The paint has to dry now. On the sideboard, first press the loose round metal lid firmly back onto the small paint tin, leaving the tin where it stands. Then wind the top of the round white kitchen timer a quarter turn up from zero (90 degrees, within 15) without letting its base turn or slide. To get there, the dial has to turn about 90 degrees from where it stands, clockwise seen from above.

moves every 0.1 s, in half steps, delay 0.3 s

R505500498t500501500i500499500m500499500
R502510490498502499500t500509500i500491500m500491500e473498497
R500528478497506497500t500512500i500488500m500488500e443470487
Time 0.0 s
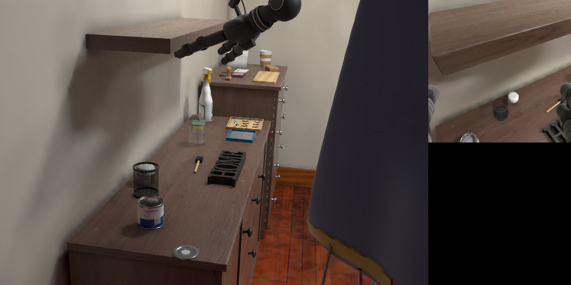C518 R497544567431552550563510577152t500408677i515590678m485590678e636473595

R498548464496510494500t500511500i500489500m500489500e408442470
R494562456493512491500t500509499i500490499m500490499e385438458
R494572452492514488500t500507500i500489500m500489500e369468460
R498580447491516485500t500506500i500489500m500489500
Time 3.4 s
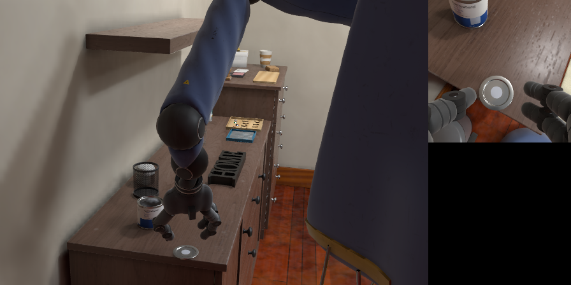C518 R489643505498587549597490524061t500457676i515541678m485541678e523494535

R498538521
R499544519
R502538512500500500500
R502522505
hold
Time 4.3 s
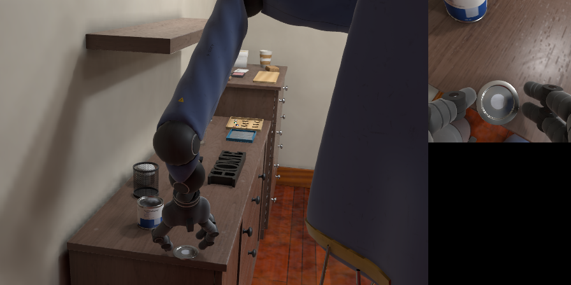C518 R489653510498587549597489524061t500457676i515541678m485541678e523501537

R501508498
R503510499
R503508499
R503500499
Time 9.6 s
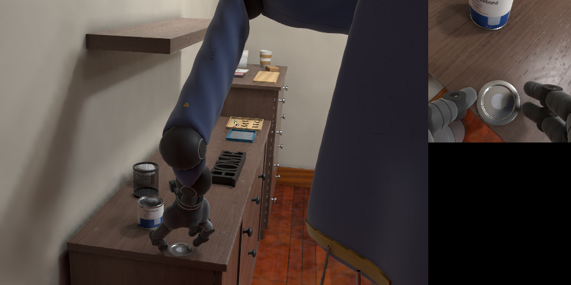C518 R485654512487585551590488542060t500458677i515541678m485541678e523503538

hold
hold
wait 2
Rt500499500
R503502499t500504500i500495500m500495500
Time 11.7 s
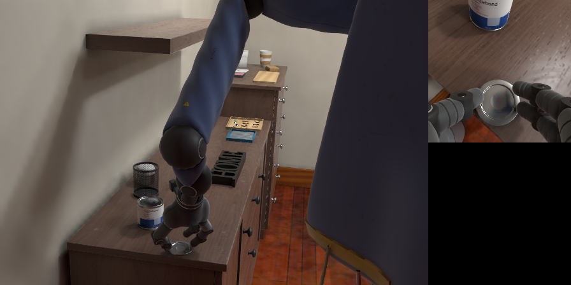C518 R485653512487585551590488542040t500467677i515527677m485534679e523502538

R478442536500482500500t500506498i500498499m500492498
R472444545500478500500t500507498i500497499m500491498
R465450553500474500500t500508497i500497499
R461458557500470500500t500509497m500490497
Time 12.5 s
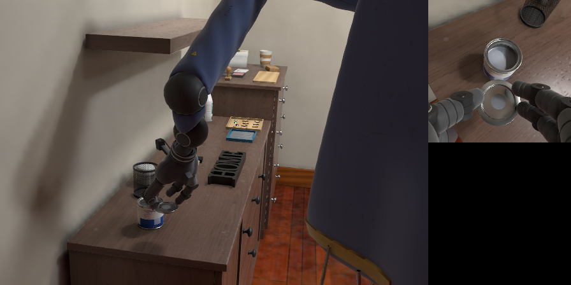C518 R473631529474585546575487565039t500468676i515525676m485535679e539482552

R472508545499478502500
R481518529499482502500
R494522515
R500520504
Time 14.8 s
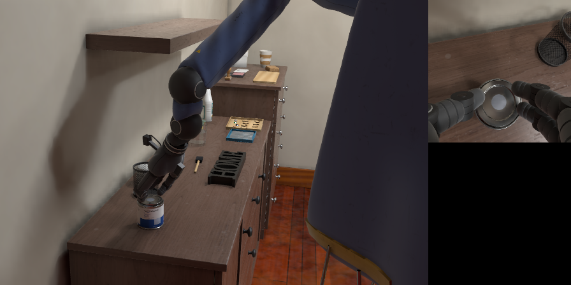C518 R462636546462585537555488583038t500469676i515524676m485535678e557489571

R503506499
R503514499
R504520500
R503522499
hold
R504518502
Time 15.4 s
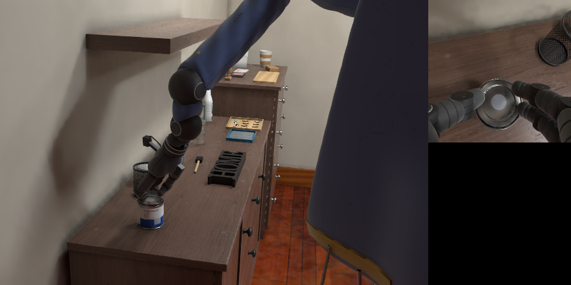C518 R462637546462585537555488583038t500469676i515524676m485536678e556490571

hold
hold
R504504500
R504494500
R504492500t500503500i500503501m500491499
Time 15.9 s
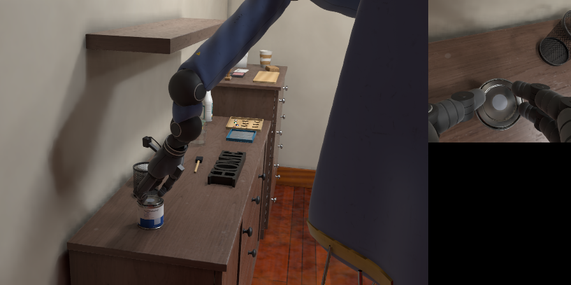C518 R462637545462585537555488583038t500470675i515524676m485537678e556491571

Rt500497500i500509501m500497499
Rt500493501i500512502m500502500
Rt500493500i500510501m500503500
Rt500494501
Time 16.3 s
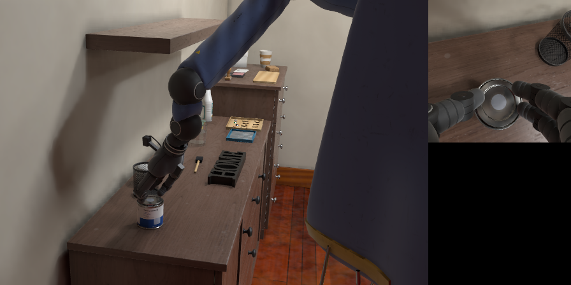C518 R462636546463585537555488583039t500468676i515525677m485535678e557490571

Rt500497500i500503500
Rt500499500
R503498499t500496500i500504500m500504500
R504484500t500491500i500510500m500510500
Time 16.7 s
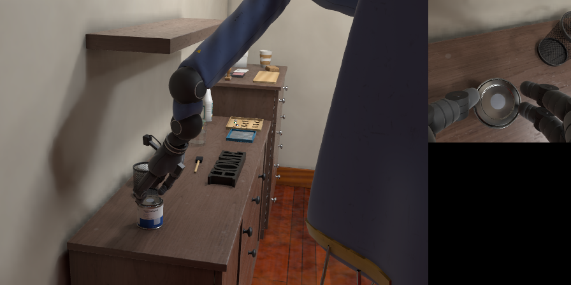C518 R462636546462585537555488583052t500462676i515536678m485536678e557489571

R507472505i500509500m500509500
R505464524498504506500
R506464544494510510500
R508472568490516513500
R507480586487520516500
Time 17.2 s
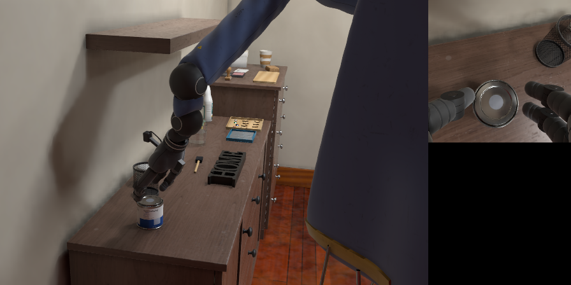C518 R463633546462585537555488583067t500454677i515544678m485544678e558487572

R505486591486520518500e567532548
R502488594488520519500e561532541
R498492592489516515500e551532532
R498496592492512514500e543534527
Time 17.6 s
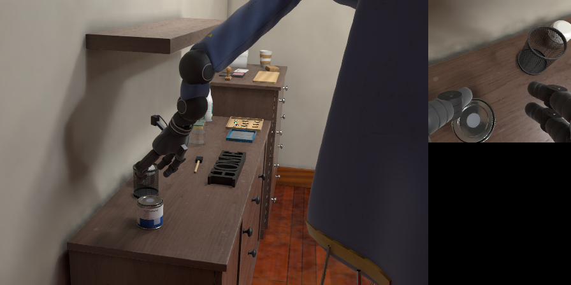C518 R463626560459584536565500576071t500452677i515546678m485546678e572486581

R495496594494510510500e534536523
R494498593494508508500e521538517
R492500592497506507500
R492502592497506507500
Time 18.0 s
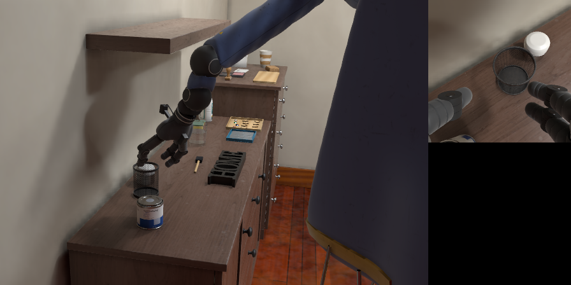C518 R462625582454582534573514567072t500452677i515546678m485546678e587489589

R489508589497506507500
R488514580498504506500
R487520566498504504500
R488522549
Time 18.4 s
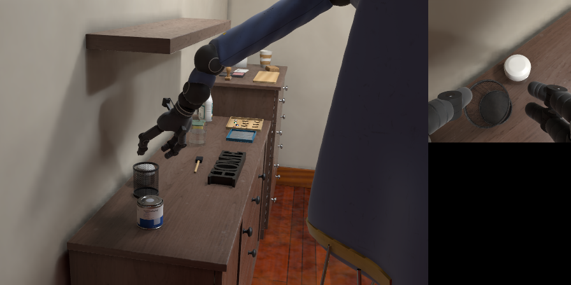C518 R460625603452581534576520562072t500452677i515546678m485546678e595494593

R491522533
R493516523
R498508510
hold
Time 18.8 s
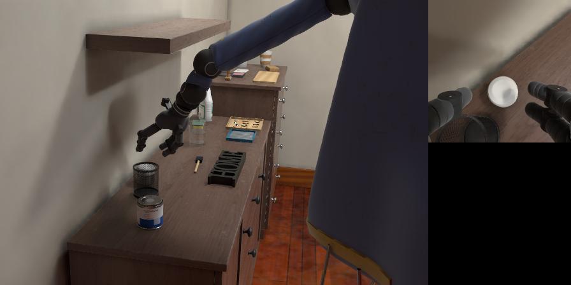C518 R456629618451580534578523559072t500452677i515546678m485546678e595500594

hold
hold
hold
Re478528495
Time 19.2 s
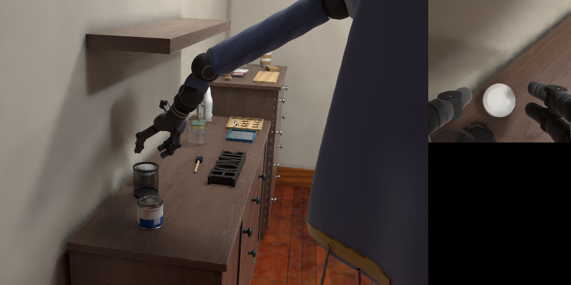C518 R455631621451580534577523559072t500452677i515546678m485546678e594502594

Re495552502
Re503576508
Re507578505
Re498574504
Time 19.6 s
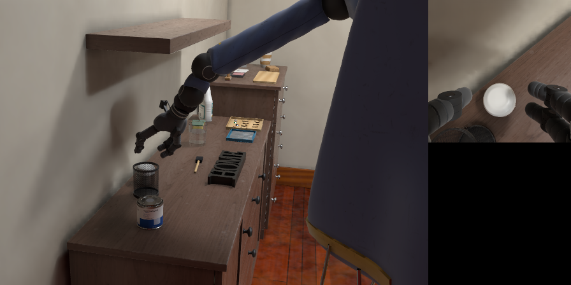C518 R455631621450580534577523559072t500452677i515546678m485546678e594503594

Re499578502
Re500578500
Re497578497
Re496580494
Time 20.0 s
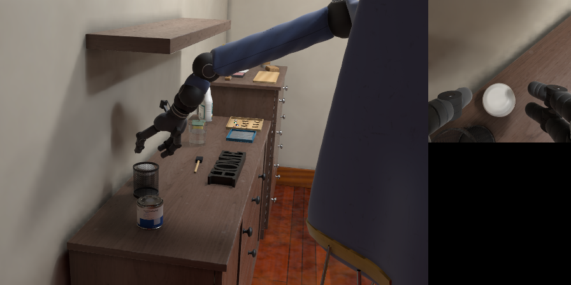C518 R455631621451580534577523559072t500452677i515546678m485546678e601515597

Re495578491
Re489572489
Re488574486
Re487578484
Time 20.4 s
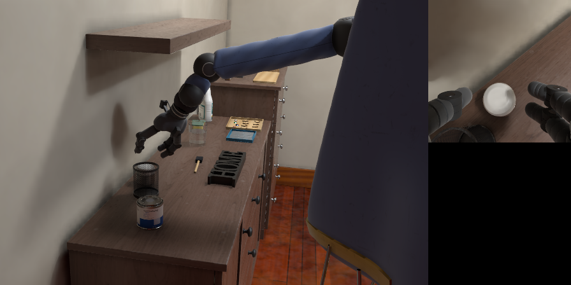C518 R455631621451580534577523559072t500452677i515546678m485546678e606530598

R503500499e484572482
Re484570480
Re483572478
Re480570476
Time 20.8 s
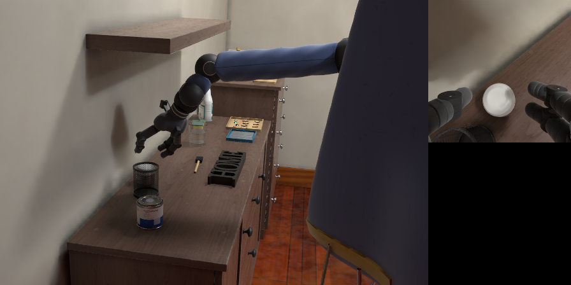C518 R455631621451580534577523559072t500452677i515546678m485546678e609544597

Re479570474
Re477566473
Re476564470
Re474562469
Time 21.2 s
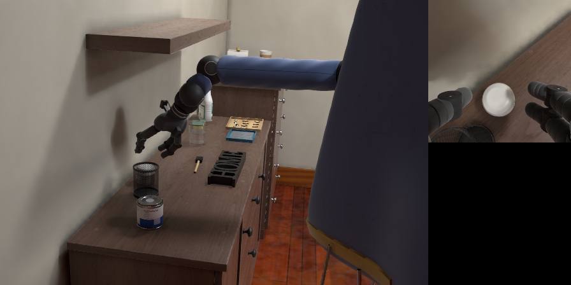C518 R455631621450580534577523559072t500452677i515546678m485546678e611558594

Re474546474
R504502500
hold
hold
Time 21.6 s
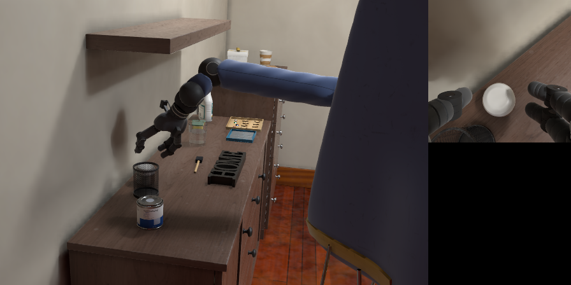C518 R455631621450580534577523559072t500452677i515546678m485546678e611572589

hold
R496506498497496497500
R490514498495492491500
R486522496495488487500
R486526496495486485500
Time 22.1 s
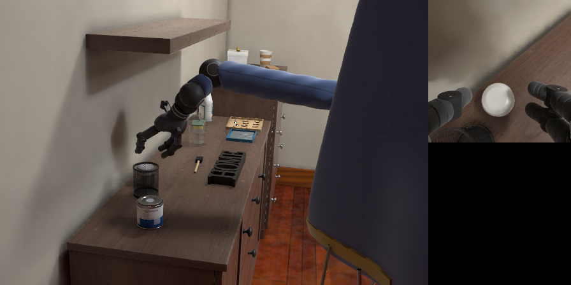C518 R455631621451580534577522559072t500452677i515546678m485546678e611574588

R486530496494484484500
R490532498494484484500
R496530500494486484500
R502526501495488487500
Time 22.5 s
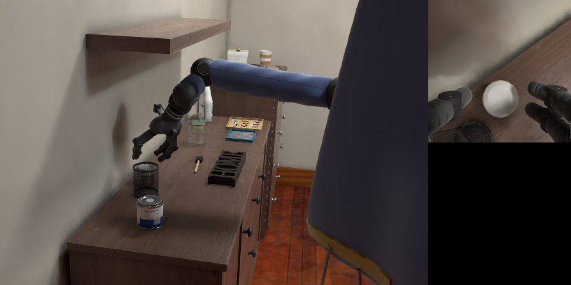C518 R452637621455585527574518565072t500452677i515546678m485546678e602571587

R503518499497490492500
R503512499498494495500
R503506499
hold
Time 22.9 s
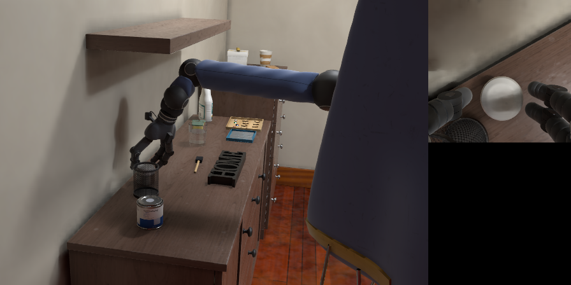C518 R450644621463591518568513572072t500452677i515546678m485546678e593567585

R503500497
Rt500505500i500495500m500495500
hold
Rt500505500i500495500m500495500
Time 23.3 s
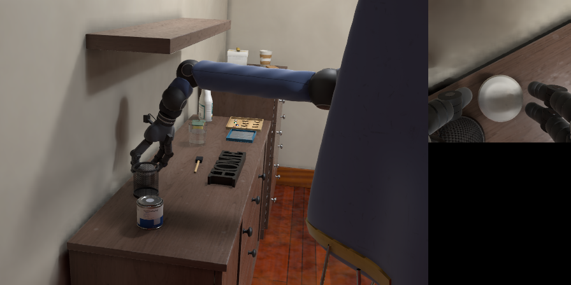C518 R450646621464592516566512574072t500452677i515546678m485546678e591567585

Rt500505500i500495500m500495500
Rt500505500i500495500m500495500
Rt500505500i500495500m500495500
Rt500505500i500495500m500501500
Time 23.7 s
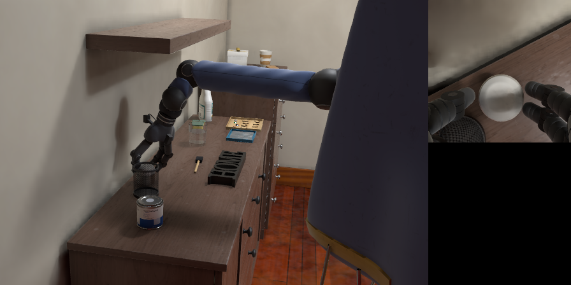C518 R450646621464592517566512574063t500456677i515542678m485542678e591567585

Rt500501500i500495500m500501500
Rt500504499i500497499m500497499
Rt500512497i500491498m500489498
Rt500520494i500485496m500483496
Rt500522494i500483496m500483497
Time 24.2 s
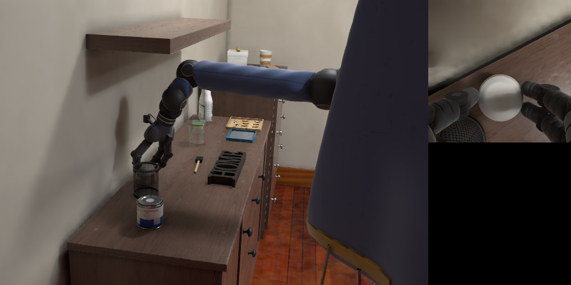C518 R450646621464592517566512574055t500461677i515537678m485540678e591567585

R503502499t500522494i500483496m500483497
R503506499
R503512499
R503518499m500483496
R503522499
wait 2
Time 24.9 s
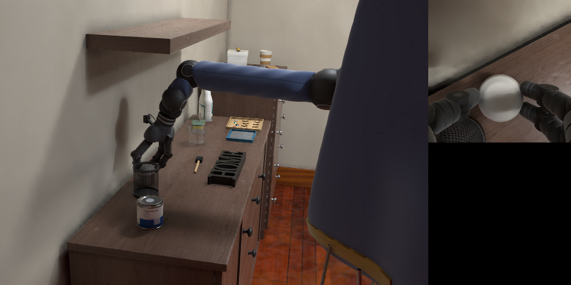C518 R450646621464592517566512574050t500463676i515536678m485537678e591567585

R503522499498504499500
R503520497498510499500
R503520497501518498500
R503522497501524498500
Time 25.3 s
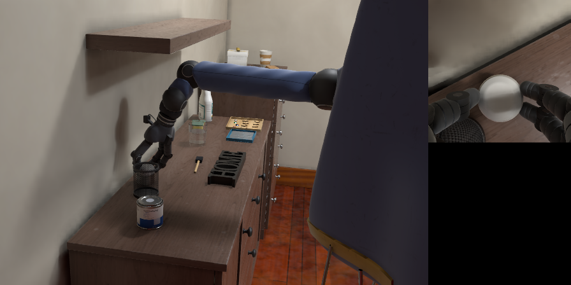C518 R450646621464592517566513574050t500463676i515535678m485537677e591567585

R502520496498528499500
R502520496498532499500e453518472
R502522496501534498500e448516469
R502522496501532498500e448512469
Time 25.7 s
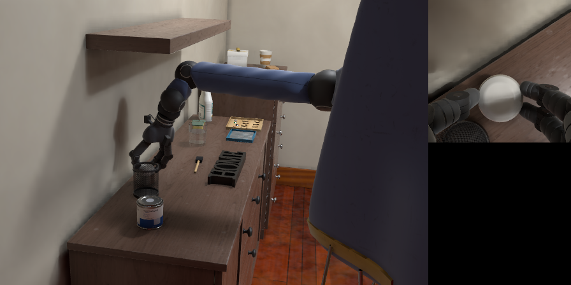C518 R450646621466592521575513565050t500463676i515535677m485537677e589568584

R502522496498532499500
R502522496498532499500
R502522496499532497500
R502522496499534497500
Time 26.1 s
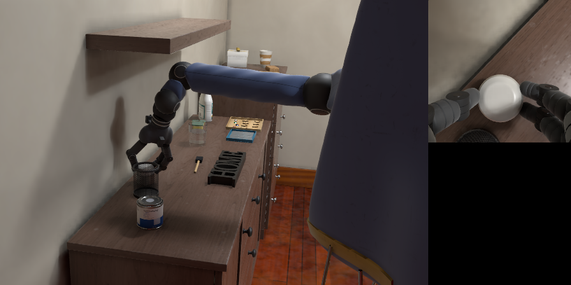C518 R450646621472592529588513545050t500463676i515535677m485537677e585570581

R502522496501532498500
R503522497501526498500
R503522497498520499500
R505522498498516499500
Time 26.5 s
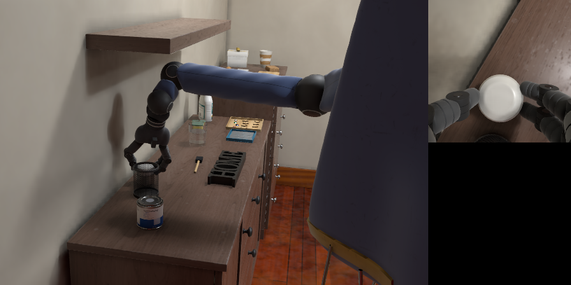C518 R449646620480592534597513522050t500463676i515535677m485537677e578570577

hold
hold
R505512498
R505504498t500517496i500488498m500487498
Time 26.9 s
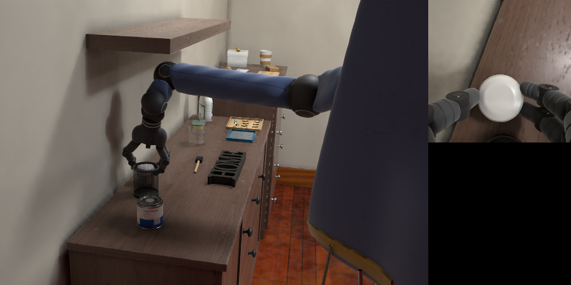C518 R449646620485592537599513506050t500463676i515535677m485537677e573570574

R505502498t500506499i500496500m500496500
Rt500499500i500501500m500501500
Rt500498500i500502500m500502500
Rt500497500i500503500m500503500
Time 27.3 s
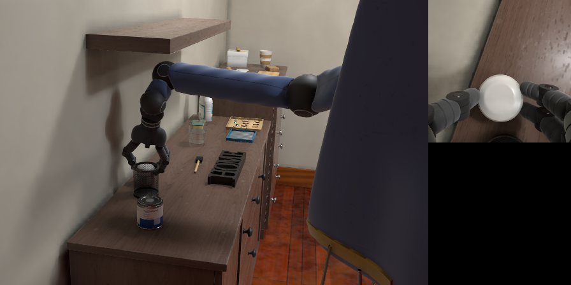C518 R449646620486592537599513505050t500463676i515535677m485537677e573570574

Rt500496500i500504500m500504500
Rt500495500i500506500m500505500
Rt500495500m500503500
Ri500503500
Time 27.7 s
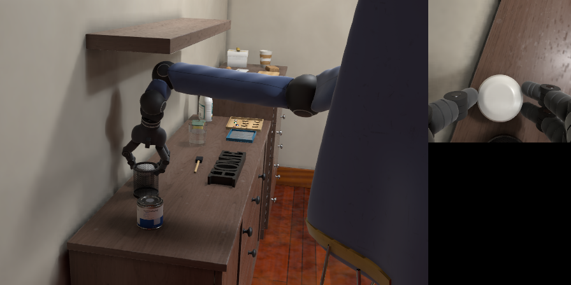C518 R449646621486592537599513505056t500460676i515538678m485540678e573570574

Rt500499500
hold
R503500497500494500500
R503500497500486500500
R505498498500478500500
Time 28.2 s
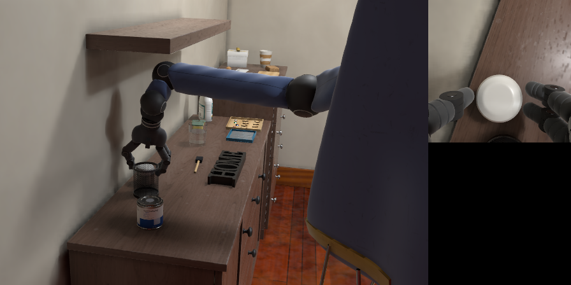C518 R450646621486592537599513505065t500455676i515543678m485543678e573570574

R505498498500472500500
R506498500499470502500
R504498500499468502500e506504502
R504500500497466501500
